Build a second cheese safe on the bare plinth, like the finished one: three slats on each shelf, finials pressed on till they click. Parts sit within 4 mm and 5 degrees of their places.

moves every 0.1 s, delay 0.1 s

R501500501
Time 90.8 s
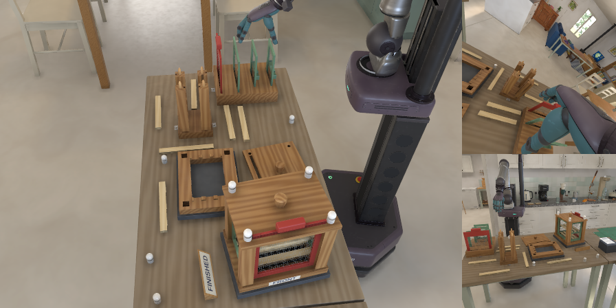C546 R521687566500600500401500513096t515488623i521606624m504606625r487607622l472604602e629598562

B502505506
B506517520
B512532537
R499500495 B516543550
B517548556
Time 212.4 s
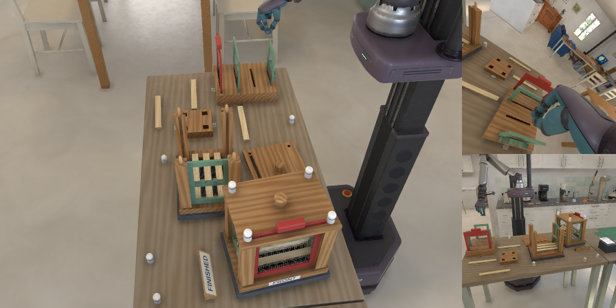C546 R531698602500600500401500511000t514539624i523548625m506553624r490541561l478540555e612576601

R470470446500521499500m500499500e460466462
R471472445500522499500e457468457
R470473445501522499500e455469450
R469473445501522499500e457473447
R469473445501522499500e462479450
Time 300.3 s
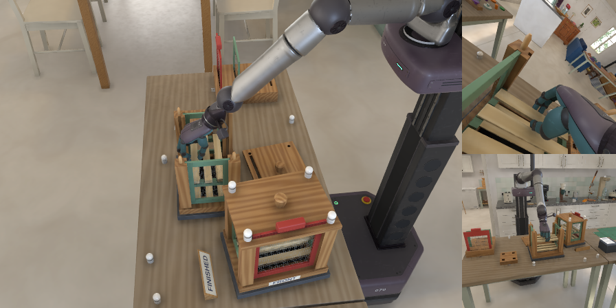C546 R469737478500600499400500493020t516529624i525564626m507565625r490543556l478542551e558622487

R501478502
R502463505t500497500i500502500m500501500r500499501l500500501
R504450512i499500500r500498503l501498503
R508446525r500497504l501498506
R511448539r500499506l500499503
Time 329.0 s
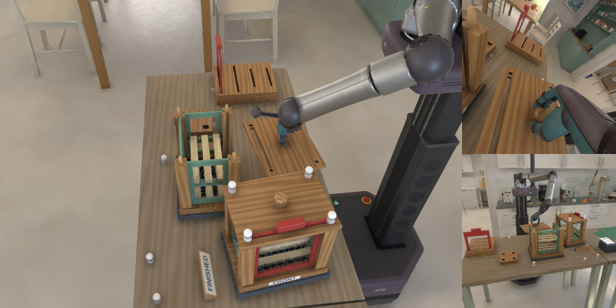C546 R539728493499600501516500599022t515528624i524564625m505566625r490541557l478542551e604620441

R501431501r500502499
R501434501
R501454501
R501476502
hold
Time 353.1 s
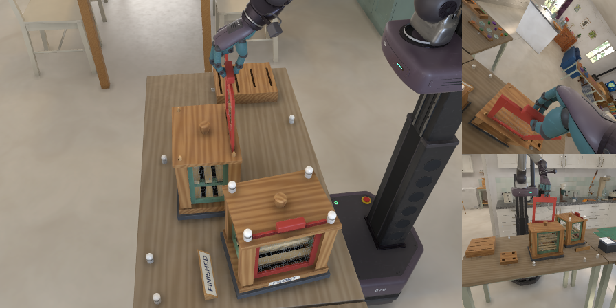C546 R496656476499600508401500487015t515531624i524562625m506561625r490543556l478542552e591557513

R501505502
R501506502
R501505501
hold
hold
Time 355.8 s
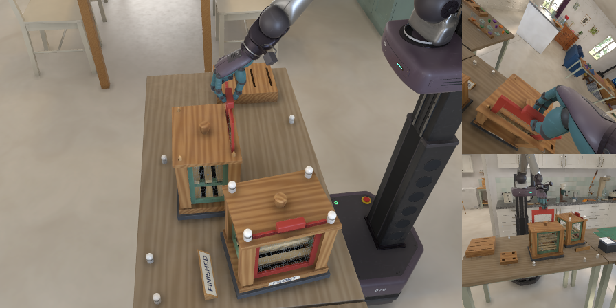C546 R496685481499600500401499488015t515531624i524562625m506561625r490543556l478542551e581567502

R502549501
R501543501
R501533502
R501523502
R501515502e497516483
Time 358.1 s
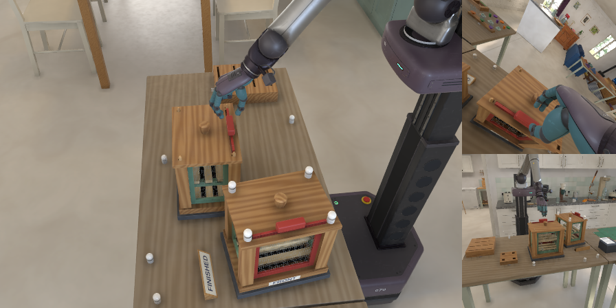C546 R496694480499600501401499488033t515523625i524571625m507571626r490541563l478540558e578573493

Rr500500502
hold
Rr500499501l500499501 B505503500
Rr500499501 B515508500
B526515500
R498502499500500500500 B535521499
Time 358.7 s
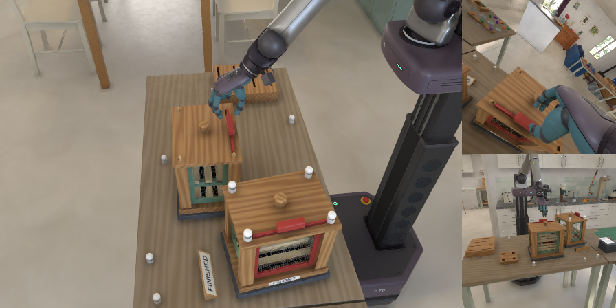C546 R493694479498600500401499488033t515523625i524571625m506571626r490540566l478539560e573574490

B543526499
B549529499
B554531500
B556532499
B556533499
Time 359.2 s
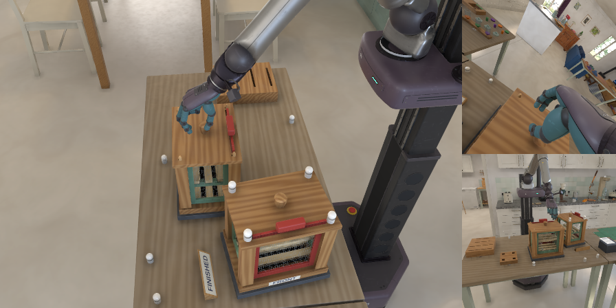C546 R469694461499600500401499488033t515523625i524571625m506571626r490540566l478539560e548574471

B554532499
B550530500
B544526500
B537522499
B529517499
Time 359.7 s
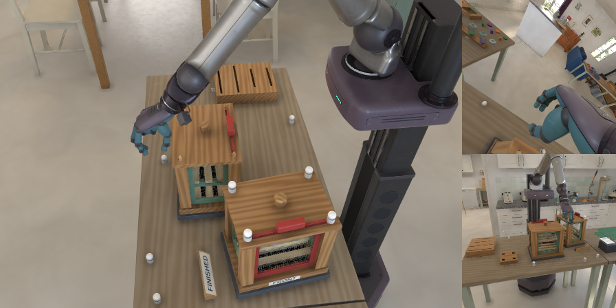C546 R443694442499600500401499489033t515523625i524571625m507571626r490540566l478539560e524573453

B519511500
B509505500
hold
hold
hold
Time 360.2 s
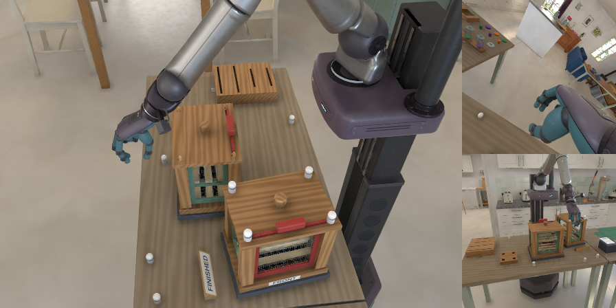C546 R437694438499600500401499489033t515523625i524571625m507571626r490540566l478539560e519573450

hold
hold
hold
hold
R501489501t500499500i500501500
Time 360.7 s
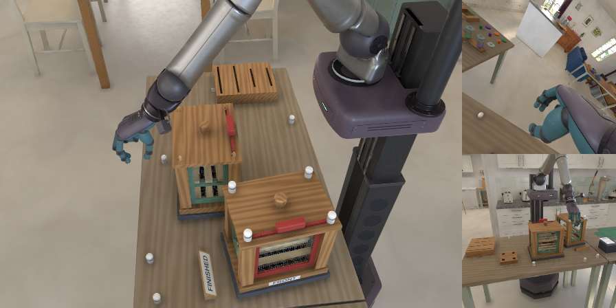C546 R437694438499600500401499489033t515523625i524571625m507571626r490540566l478539560e519573450

R501481499
R502481488
R504491476
R504512463
R504531459500501499500
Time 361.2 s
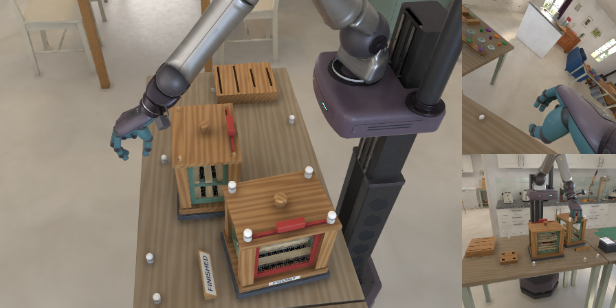C546 R437689433499600500401499489034t515522625i524572625m506571626r490540566l478539560e521572449

R503546460
R503553465
R503557470
R503558475
R503560479500501500500
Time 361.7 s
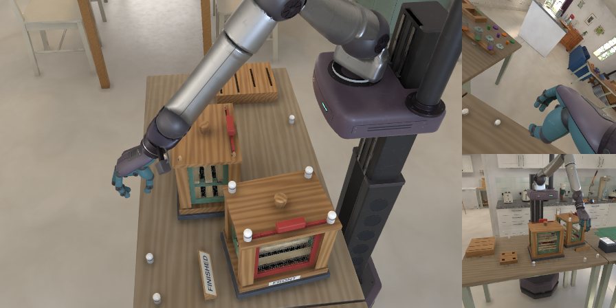C546 R438711416500600500401500490034t515522625i524572625m507571626r490540566l478539560e519592427

R502562483
R502564487
R502564491
R502561494
R502556496
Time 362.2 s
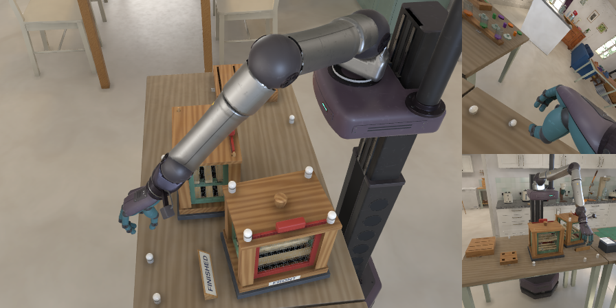C546 R438739409501600501400501491034t515522625i524572625m507571626r490540566l478539560e518619416

R501546499
R501535500
R501522501
R502513501
R501506501
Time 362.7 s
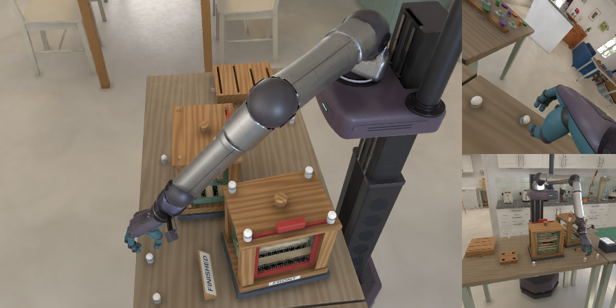C546 R438756408500600500400500491034t515522625i524572625m506571626r490540566l478539560e518634414

hold
hold
R501500501
hold
hold
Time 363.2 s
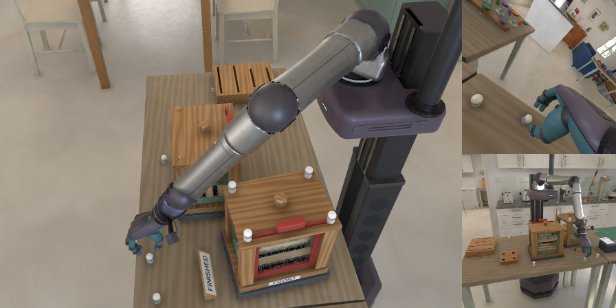C546 R438758408500600500400500491034t515522625i524572625m506571626r490540566l478539560e519635414

hold
R501508501499500500500
R501517501
R501525501
R501524500
R501519500
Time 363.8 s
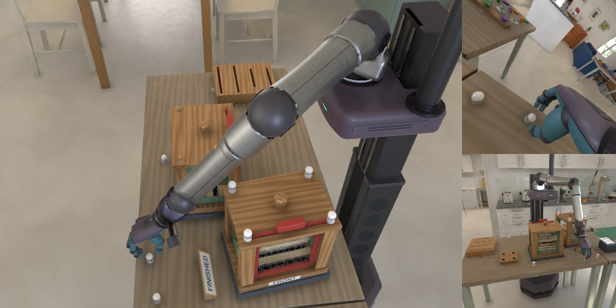C546 R438764408500600500400500491034t515522625i524572625m506571626r490540566l478539560e518642415

R501512501
R501507501
hold
R501501501
hold
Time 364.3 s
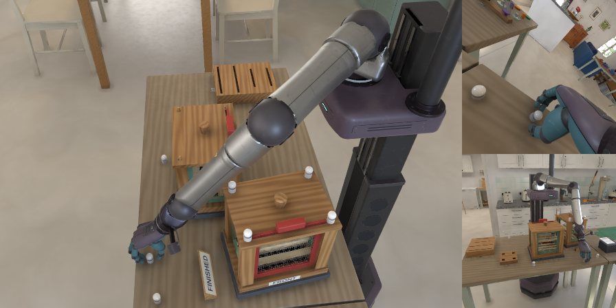C546 R438769408500600500400500491034t515522625i524572625m506571626r490540566l478539560e519646416

hold
hold
Rt500506500i500495500m500494500
hold
Ri500495500m500494500
Rt500505500i500495500m500494500
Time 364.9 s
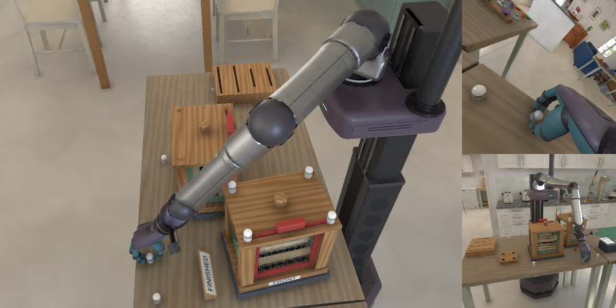C546 R438769408500600500400500491023t515528625i524567625m506565626r490540566l478539560e519646416

Rt500505500i500495500m500494500
Ri500495500m500494500
Rt500505500i500495500m500494500
Rt500500499i500495500m500499499
Ri500495500
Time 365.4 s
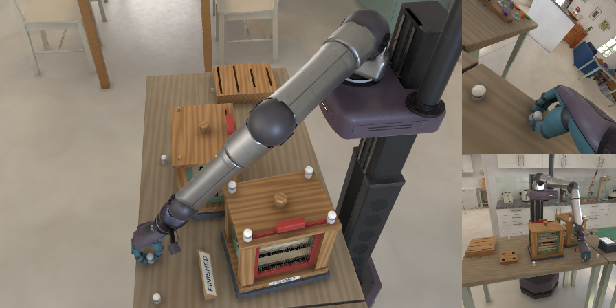C546 R438769408500600500400500491014t515531625i524559626m507560627r490540566l478539560e519646416

Ri500494500
Rt500505499i499499499m500497499
Rt501512497i499497498m499494498r500500498l501501498
Rr500500497
Rt501512497i499495498m499494498l501501497
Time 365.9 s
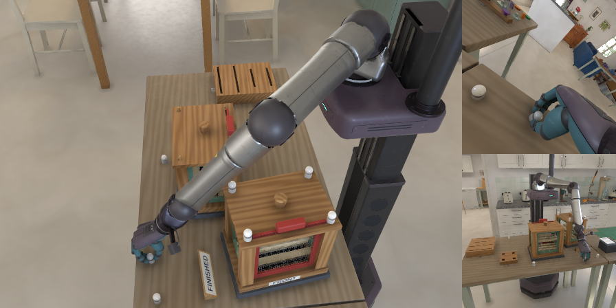C546 R438769408500600500400500491011t515532624i524558625m506559625r490540564l479539558e519646416

R501494501t501512497m500493497r500500497
R501484501i498494498r500500497l500500498
R501469501l500500498
R502455503r500500497l500500498e503459492
R504444505t501513496l500501498
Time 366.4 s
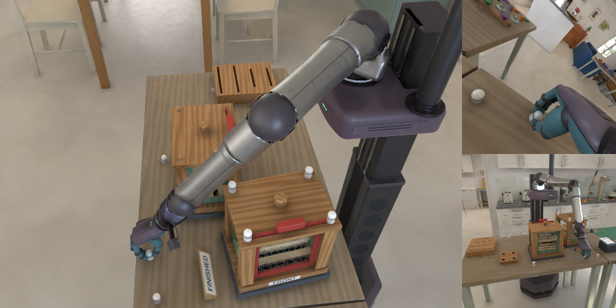C546 R438760408500600500400500491011t515532624i523558625m506559625r490540560l479540555e519638414

R505437509r500501497l500501498
R507434514t501514496i499493498m500492497l500501498
R510434518500500500500t501515495i499492497m500491496r500501498l500501498
R513436522t501516495r500501498l500501498
R515438526
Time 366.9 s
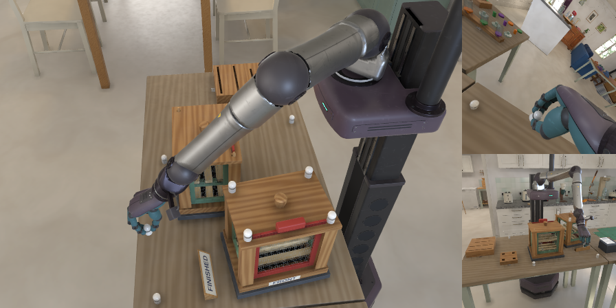C546 R441732414499600499400499491010t515533624i524557625m507559625r490541557l478542552e523611413

R517441530r499501499
R518444535
R520448539
R523451543
R525454546
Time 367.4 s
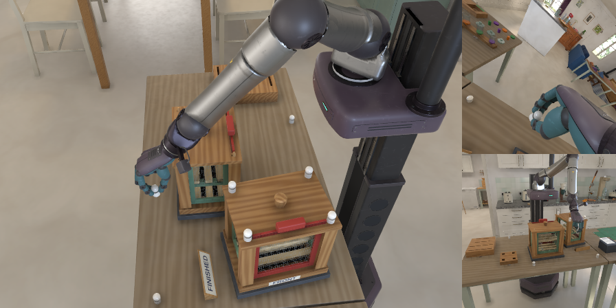C546 R449708429499600499400499491010t515533624i524557625m507559625r490542556l478542551e528586422

R526458548
R526466549
R526478549
R521494540
R514510525
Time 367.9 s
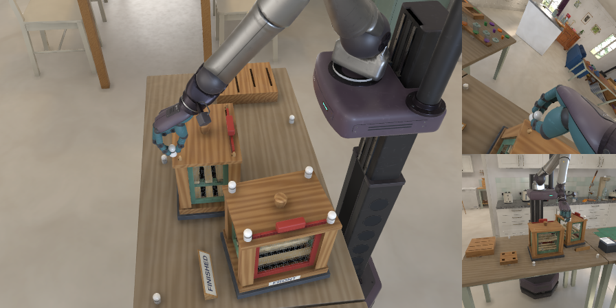C546 R460695449499600499400499491010t515533624i524557625m507559625r490542556l478542551e533572432

R507518512
R502516504m499490495r500501500
R501510502
R501505501e500508493
hold
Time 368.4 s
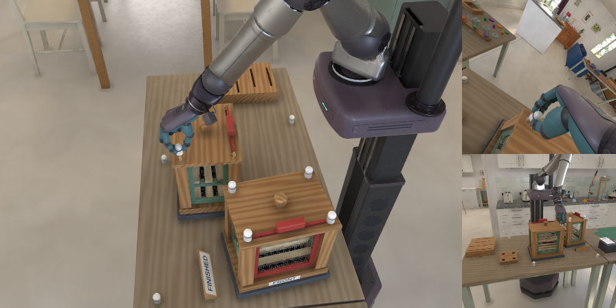C546 R462701451500600500400500491010t515533624i524557625m507558625r490543556l478542551e530577428

hold
hold
hold
R503501500502500504500
R504502499504500507500
R504502498504500507500
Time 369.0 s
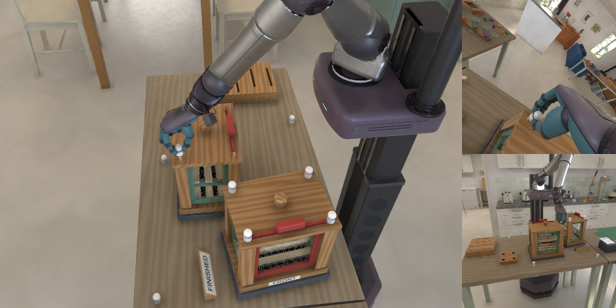C546 R462702451498600501400498491010t515533624i524557625m507558625r490543556l478542551e533581423

R502501499
R501502501
R501503503
R501504502
R501505501
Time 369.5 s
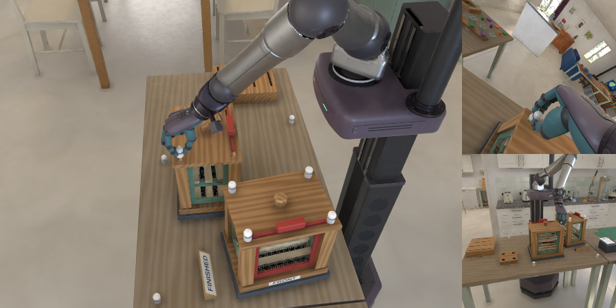C546 R462703451493600504401493491010t515533624i524557625m507558625r490543556l478542551e534585418

R501506501
R501507501
R501506501
R501505501
hold
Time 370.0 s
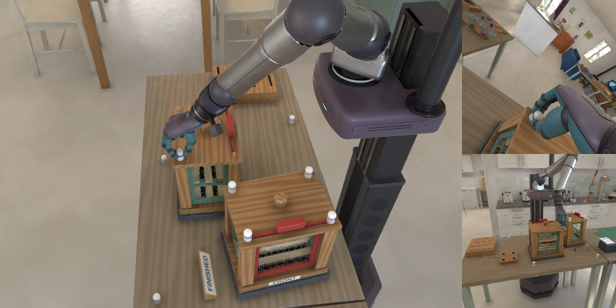C546 R462706451493600504401493491010t515533624i524557625m507558625r490543556l478542551e533588417

hold
hold
hold
R501500501t503525491i498489496m498486493
R501501501t505533485i497485494m498482490
R501503501t505533484m499481489
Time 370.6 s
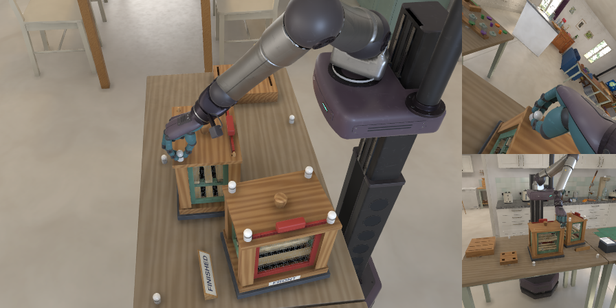C546 R462706451493600504401493491009t515534624i525557625m506558625r490543556l478542551e533588417

R501506501t504533484i496484493
R501508501m499480489
R501510501t504531485i495483492m501482490
R501512501
R501515501t504533484m500484492
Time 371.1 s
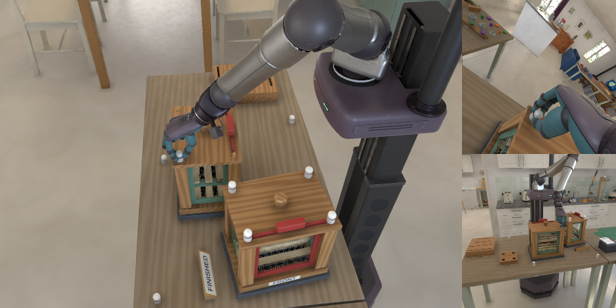C546 R462707451492600503401492491007t517534624i525557625m506556624r490543556l478542551e532590416

R502517500
R502518500
R501515501
hold
R500515501
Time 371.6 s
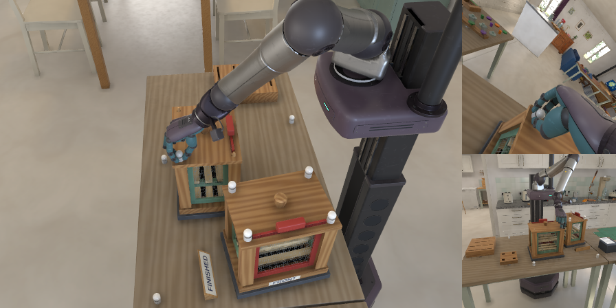C546 R462709451492600503401492491005t516536623i525557625m502555623r490543556l478542551e531591416

R500515501
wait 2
R500510501t502517494i498491497m503492497
R500505501t500499500i500499500m500499500
R500501501t500498500i500502500m499502500e502501497
R501497501t500496500i500504500m499504500
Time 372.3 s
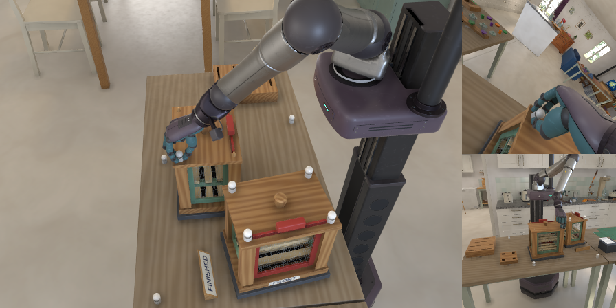C546 R462709451493600503401493491008t516534623i525559625m501556624r490543556l478542551e532590416

R501494502t500495500i500507499m500507500r500499502l500499501
R501493502t499494501i499506500m502508501r500497503l500500503
R501493502t499496501m503505501r500498506l500499503
R501494502t499498501r500499504l501498506
R501494501m503501501
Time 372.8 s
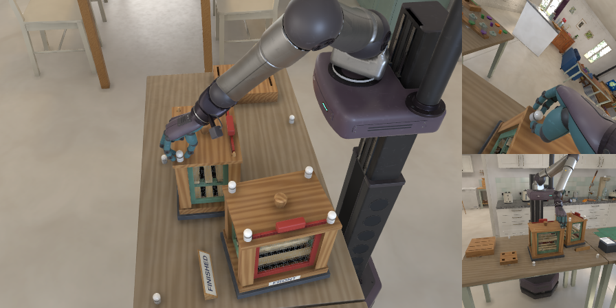C546 R462706451493600504401493491023t515527624i524566625m504565625r490540561l478540555e533588417

R501495501r500500502l500500503
Rr500500502l500500502
R501498501r500500502
Rr500500502
Rr500500502
Rr500500502
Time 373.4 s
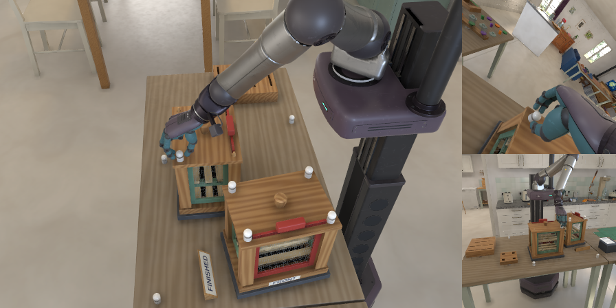C546 R462705451493600504401493491023t515528624i524566625m506566625r490540565l478539559e533587417

Rt500504500i500496500m500495500
hold
Rt500504500i500495500m500494500
Rt500504500i499495500m500499499
Rt500499500i500495500m500500499
Rt500501500i499500500m500498499
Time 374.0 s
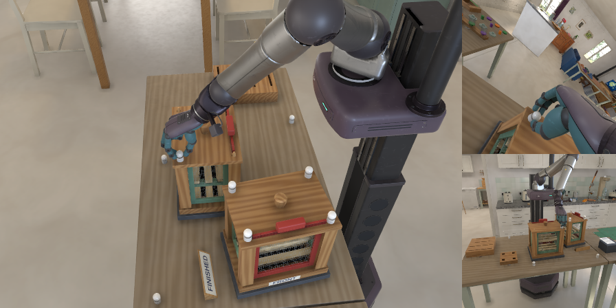C546 R462705451493600504401493491015t515531625i524560626m506562626r490540566l478539559e533587417

Rr500500499l501500500
R501498501
R501497501l501500499
R501496501r500500499
R501495502
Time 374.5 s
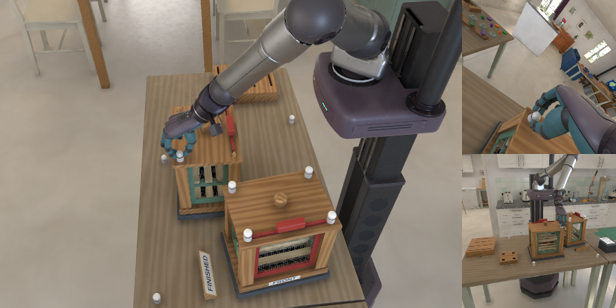C546 R462705451493600504401493491016t515530625i523561626m506561626r490540565l479539558e533586418

R501495502t500502499
R501495502
hold
Ri500499500
hold
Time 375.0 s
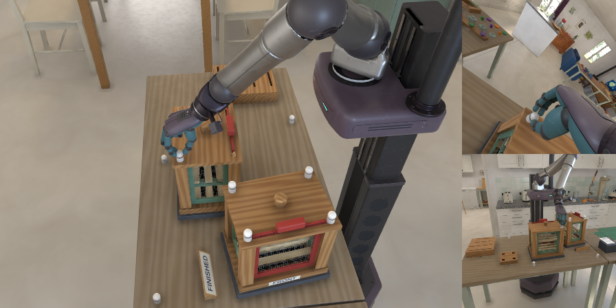C546 R462703451493600504401493491014t515531624i523561626m506560625r490540565l479539558e534585419

hold
R501499501t500499500i501500500
R501498501t500496501i501505500m500505501
Rt500492501i500509500m500510501r500500501l500500501
R501496501t500492500i500510500m500511500
R501489501
R501480502r500500501
R500467505500498500500e511468522
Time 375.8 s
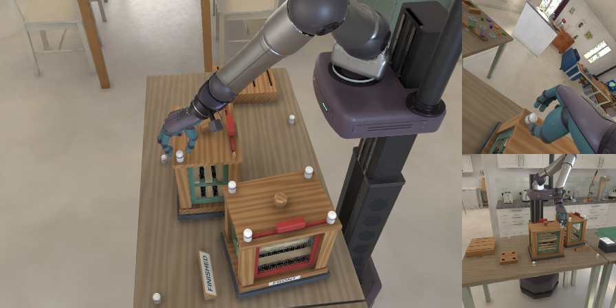C546 R462700451493600504401493491033t515523624i524571626m506571625r490540566l479539559e535581421

R498460510500495500500
R492469522500489499500
R487486533500483498500
R483503541501479498500e460503538
R482511543500478498500e455516532
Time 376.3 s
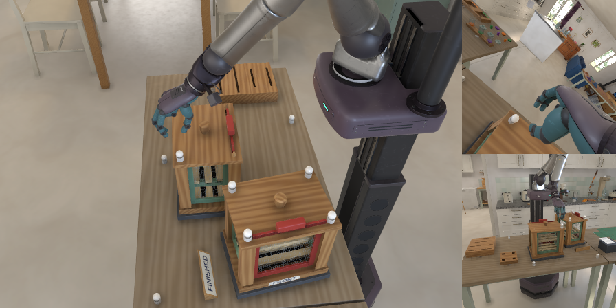C546 R458690460494600503404495473034t515523624i524571626m506571625r490540566l479539559e530571437

R483515543500477498500e454523530
R483515544500477498500e455526532
R484517544500477498500e457530534
R483518544500478498500e459533535
R483521544500478498500e461536537
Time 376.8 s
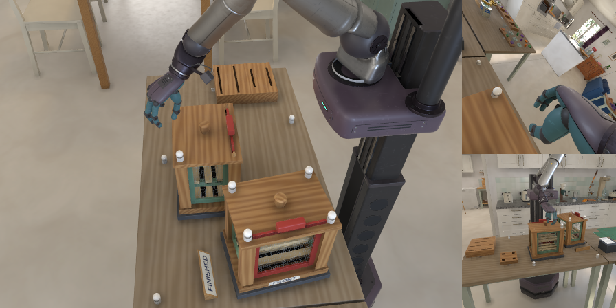C546 R450697479496600502419498442034t515523624i524572626m506571625r490540566l479539559e511582451

R483523544499478498500e463539539
R484527544499477498500
R484531543499477498500
R484538542499478499500
R485545539499480499500
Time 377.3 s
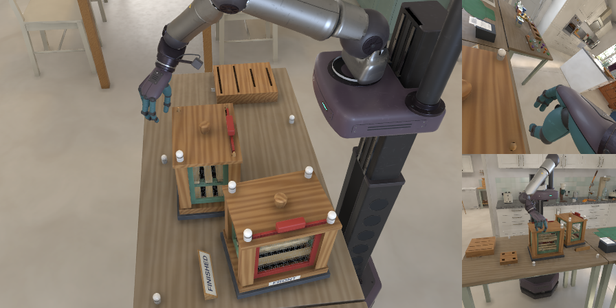C546 R442710498499600500443500417034t515523624i524572626m506571625r490540566l479539559e496602470

R488552532500484499500
R492558522500488500500
R496562512
R499564505500497501500
R500562501
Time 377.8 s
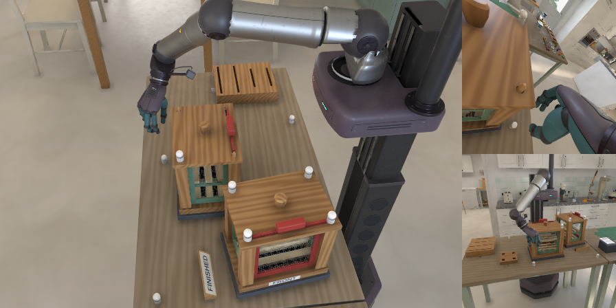C546 R439735507500600500458500409034t515523624i524572626m506571625r490540566l479539559e491627484

R501558499
R501547500
R501535500
R501522500
R501513500
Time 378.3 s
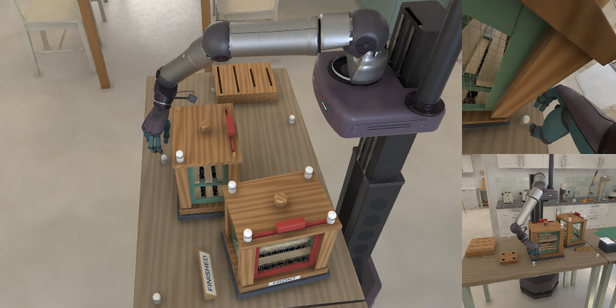C546 R439755507500600500459500409034t515523624i524572626m506571625r490540566l479539559e493644489

R501506500
R501503500
hold
hold
hold
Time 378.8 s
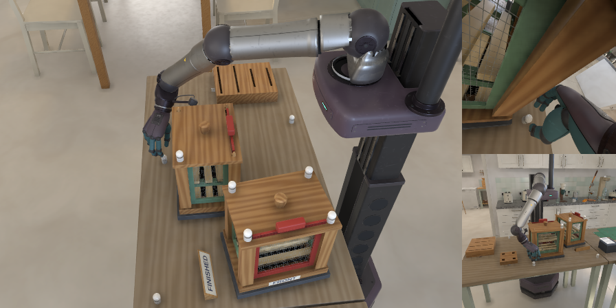C546 R439757507500600500459500409034t515523624i524572626m506571625r490540566l479539559e493646490

hold
hold
R501499499
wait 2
R502509499
R502518499
R502526499
R501525499
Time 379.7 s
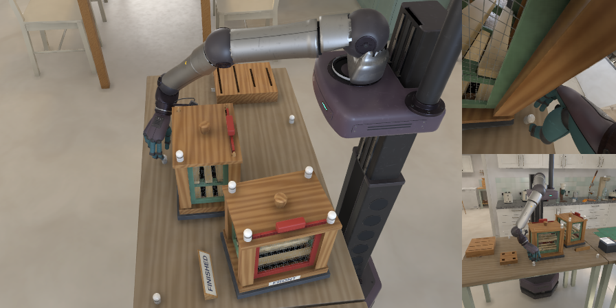C546 R439762507500600500458500409034t515523624i524572626m506571625r490540566l479539559e494650491

R502520499500500500500
R502513500
R501507500
hold
R501501500
